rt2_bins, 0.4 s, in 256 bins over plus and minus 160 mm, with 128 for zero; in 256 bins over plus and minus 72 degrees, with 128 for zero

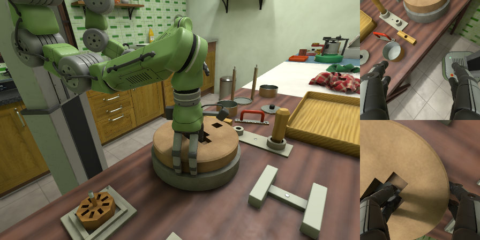R 462 -350 68, 3 2 -100, -20 -98 -3, 94, tips 16 -52 147, 18 58 147, -18 58 147, -18 -52 147. L 477 136 159, 14 -54 -83, -99 -1 -16, 126, tips 18 74 147, 18 -74 147, -18 -74 147, -18 74 147. Base. Camera 463 -733 366, -6 89 -45, 100 4 -5

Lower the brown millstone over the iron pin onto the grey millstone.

0 128 128 128 128 128 128 22 129 115 128 128 139 128 128 140 128 128 115 128 128 128 128 128 128 128 0 128 128 128 128 128 128 128 128 128 128 128 128 128 128 128
